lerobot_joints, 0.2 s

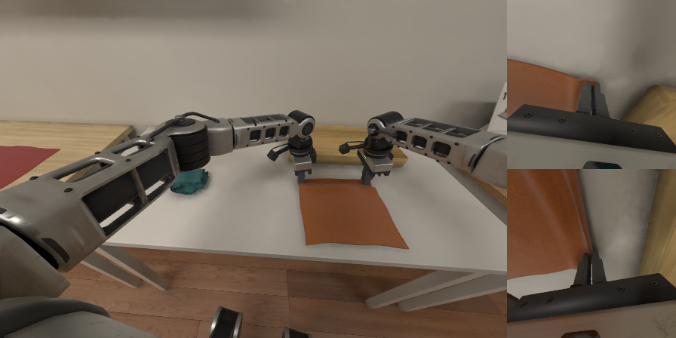R joints 85 25 -103 52 -96 79 -70, 592 -263 22, 4 -20 -98, 99 17 0, 5. L joints 78 0 -89 50 87 -72 -30, 547 -47 22, 4 -20 -98, 98 19 0, 4. Torso joints 371. Base. Camera 120 19 448, 70 17 -69, 23 -97 0
{"right_j1.pos": 85.3, "right_j2.pos": 25.0, "right_j3.pos": -103.4, "right_j4.pos": 52.3, "right_j5.pos": -95.5, "right_j6.pos": 79.0, "right_j7.pos": -70.2, "right_grip.pos": 4, "left_j1.pos": 78.4, "left_j2.pos": 0.0, "left_j3.pos": -89.5, "left_j4.pos": 49.9, "left_j5.pos": 86.8, "left_j6.pos": -72.4, "left_j7.pos": -30.2, "left_grip.pos": 4, "t1.pos": 371.1, "forward.pos": 0.0, "left.pos": 0.0, "turn_left.pos": 0.0}

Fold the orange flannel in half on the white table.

{"right_j1.pos": 88.3, "right_j2.pos": 29.9, "right_j3.pos": -103.4, "right_j4.pos": 61.6, "right_j5.pos": -95.5, "right_j6.pos": 81.6, "right_j7.pos": -66.4, "right_grip.pos": 6, "left_j1.pos": 80.8, "left_j2.pos": 2.9, "left_j3.pos": -89.7, "left_j4.pos": 58.1, "left_j5.pos": 87.5, "left_j6.pos": -74.2, "left_j7.pos": -24.7, "left_grip.pos": 4, "t1.pos": 371.8, "forward.pos": 0.1, "left.pos": -0.1, "turn_left.pos": 0.0}
